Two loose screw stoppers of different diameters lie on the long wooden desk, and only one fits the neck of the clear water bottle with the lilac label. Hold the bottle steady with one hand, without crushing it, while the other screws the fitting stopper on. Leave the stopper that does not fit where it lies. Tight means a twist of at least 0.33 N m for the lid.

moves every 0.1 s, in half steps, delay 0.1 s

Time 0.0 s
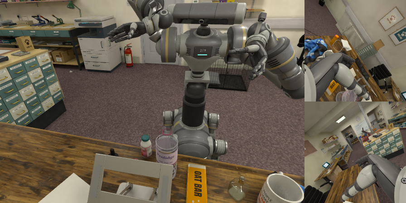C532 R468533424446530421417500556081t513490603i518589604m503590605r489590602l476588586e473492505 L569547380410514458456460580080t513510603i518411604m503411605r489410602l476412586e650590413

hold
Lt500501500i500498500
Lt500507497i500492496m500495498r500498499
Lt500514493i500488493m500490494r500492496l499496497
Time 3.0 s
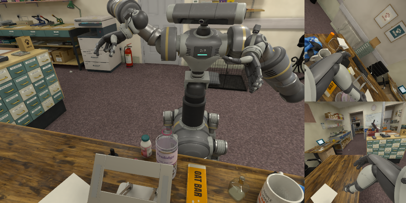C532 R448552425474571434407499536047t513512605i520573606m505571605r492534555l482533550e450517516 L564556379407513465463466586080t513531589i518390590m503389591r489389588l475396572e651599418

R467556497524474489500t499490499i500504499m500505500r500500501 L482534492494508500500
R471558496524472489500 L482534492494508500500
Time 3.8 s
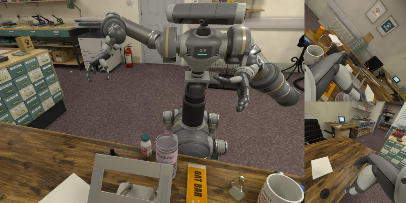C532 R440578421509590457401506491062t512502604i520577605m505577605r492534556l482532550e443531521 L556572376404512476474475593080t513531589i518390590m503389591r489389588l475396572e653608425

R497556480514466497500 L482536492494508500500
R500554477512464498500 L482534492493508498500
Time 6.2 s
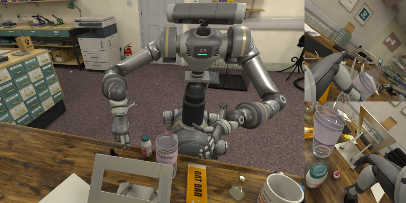C532 R471631382503600502513501401062t512502604i520577605m505577605r492534556l482532550e443595479 L533613367401513505505500600080t513531589i518390590m503389591r489389588l475396572e644619429

R522522490496484506500 L495508498
R511512494497490503500 L497504499
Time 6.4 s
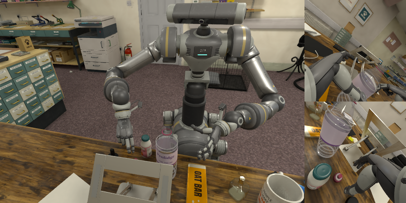C532 R474633381501600500520500402062t512502604i520577605m505577605r492534556l482532550e444596477 L533614367401513505505500600080t513531589i518390590m503389591r489389588l475396572e643619429

R504504499
hold
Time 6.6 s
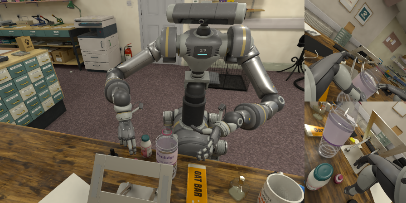C532 R474634380500600500522500402062t512502604i520577605m505577605r492534556l482532550e444597477 L532614367401513505505500600080t513531589i518390590m503389591r489389588l475396572e643619429

R500500500
Rt500501500i500499500m500499500 Lm500501500l500499500
R501508497t500505500i500495500m500496500 L496508499t500497504i500504504m500505504r500504503l501504505
R503518497t500506500i500494500m500495500 L487516498t500493506i500507506m500508506r500507506
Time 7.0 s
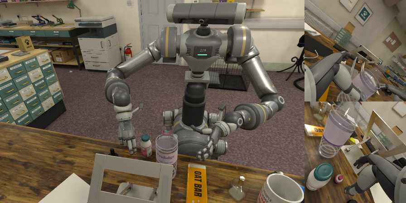C532 R474634380500600500522500402061t512503604i520576605m505576605r492534556l482532550e444597477 L532615367401513505505500600080t513531589i518390590m503390591r489390588l475396572e643619429

R507534495i500495500m500495500 L471530497t500490508i500510508m500510508r500510508
R510550492t501507500i500496500r500500499 L459542498t500491506i500506504m500505504r500504504l501504504
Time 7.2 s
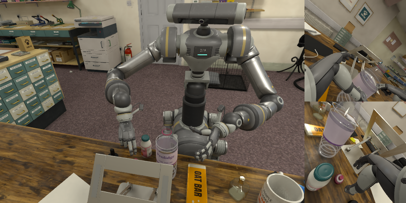C532 R474637380500600500522499402053t512507604i520572605m505573605r492534556l482532550e445599477 L530617367401513505505500600080t513526593i518395594m503395596r489394592l476400576e640621430

R508564493t501521498i500490500m500490499r500500498l501501498 L444546499t500494504i500506504m500505503r500505503l501505504
R507570495t500505500i500497500m500497500r500500499l501500500 L432542501t500499501i500503502m500502501r500504502e434520500
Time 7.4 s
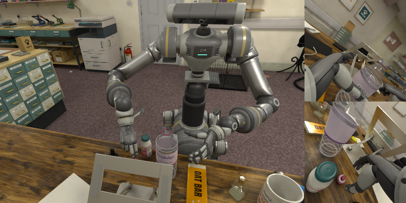C532 R476643379500600500522500402046t513511604i520569605m505570605r492534555l482532550e447601476 L525622367401513505505500600080t513521598i518400597m503399599r489398595l476402578e633624430

R503562497t500494500i500502500m500501500r500500501 L433530503t501489504i500511504m500507502e436516500
R504548499i500505500r500500501l500500501 L446516502t500504497i500501501m500501501e448512502
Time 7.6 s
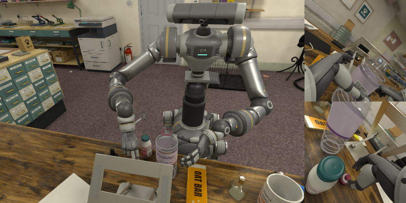C532 R476651379500600500522500402035t513518604i520566605m505566605r492534554l483533549e448604476 L518626367401513505505500600080t513519599i518402599m503401600r489401597l477405580e626626430

R502534499e503502497 L462508501t500502499e460508502
R501528502e499494496 L473504501t500495502i500501501m500501501e471504502
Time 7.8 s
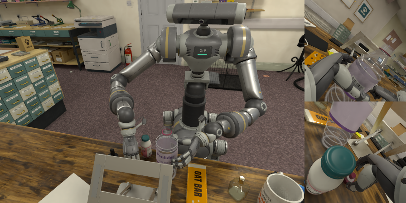C532 R477655378500600500522500402046t513510604i520569605m505569605r492534555l482533550e449605476 L512628367401513505505500600080t513517599i518405600m503403601r489402597l477405580e622627430

R500516500e499494496 L482504502t501476507i500512504m500507502e482502502
R500506500 L492502501t500502499i500499499m500499499e492502501
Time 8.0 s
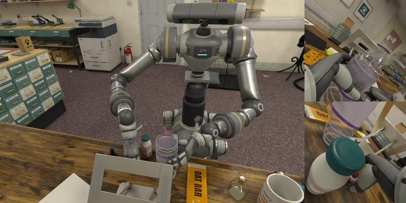C532 R477658378500600500522500402048t513509604i520570605m505569605r492534555l482533550e449604476 L509628367401513505505500600080t513514601i518406601m503404601r489402597l477405580e619627430

Lm500497499e498502501
hold
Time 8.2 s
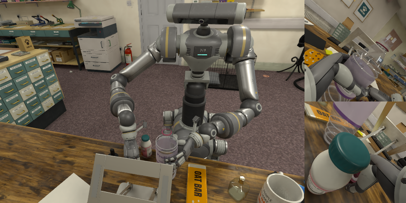C532 R477658378500600500522500402048t513509604i520570605m505569605r492534555l482533550e449604476 L509628367401513505505500600080t513510602i518408601m503405601r489402597l477405580e619627430

Rt500501500 Lr500499500l500501502
Rt500505500i500496500m500496500 Lt500498501i500503502m500503502r500503502l500505504
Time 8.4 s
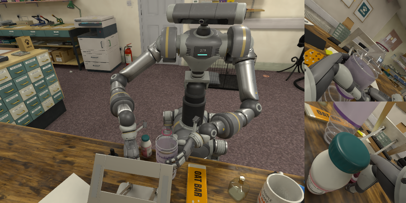C532 R477658378500600500522499402048t513509604i520570605m505569605r492534555l482533550e449604476 L509628367401513505505500600080t513518599i518403599m503402601r489402597l477405580e619627430

R499502498t500506500i500495500m500495500 Lt500496502m500505503r500504503l500505504
Ri500495500 Lt500496502i500504502m500505503r500505503l500505503
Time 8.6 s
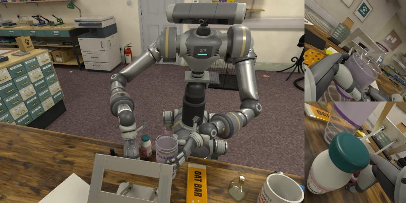C532 R477658378500600500522500402044t513511604i520568605m505567605r492534555l482533550e449604475 L509628367401513505505500600080t513518599i518405600m503404602r489403598l477408583e619627430

R501502497t500504500i500495500m500496500 L502500499t500497502i500504503m500505503r500505503l500504503
Rt500504500i500495500m500496500 Lm500505502r500505502
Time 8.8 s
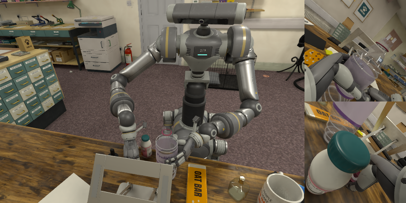C532 R476658378500600500521500402038t513514604i520565605m505565605r492534555l482533550e449604475 L509628367401513505505500600080t513515600i518407602m503407604r490406600l477411584e619627430

Ri500495500m500496500 Lt500498501i500505502m500505501r500505502
Rt500504500i500495500m500496500 Lt500496502i500507502m500505500r500505501l500503502
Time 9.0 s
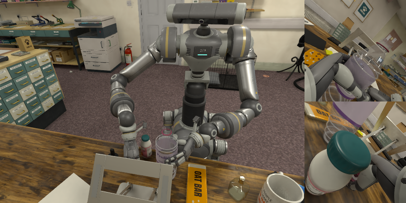C532 R477659378500600500522500402033t513516604i520562605m505562605r492534555l482533550e449605475 L509628367401513505505500600080t513514602i518409603m503410605r490409602l477412586e619627430

R500500500500502500500t500499500i501500500m500496500 Lt500496502m500505500r500505500l500503502
R500490500t500502500i500499500m500499500 Li500501500m500505500r500505500l500503502
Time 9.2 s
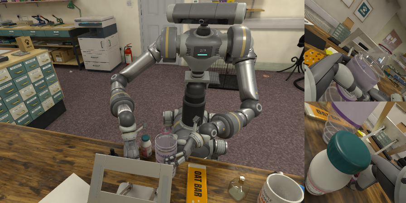C532 R477659378500600500521500402032t513516605i520560606m505561605r492534555l482533550e449605475 L509628367401513505505500600080t513513602i517415606m503414605r490412602l477414587e619627430

R500478500t500508499i499497499m500499499r500500499l500500499 Lt500499500i500498499m500506500r500505500l500504502
R500454500t501513498i499494499m500497499r500500497l500500498 Lt500499500m500505500r500505500l500504502
